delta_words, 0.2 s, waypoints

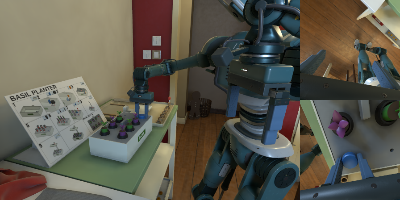R -40 348 853, 0 100 0, -94 0 33, 34. L 197 154 340, 0 100 1, -12 -1 99, 110. Base. Camera 447, 0 30 95, 100 0 0

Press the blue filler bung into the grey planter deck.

R down 1 tipaway 0 close 10 L right 0 B500500500
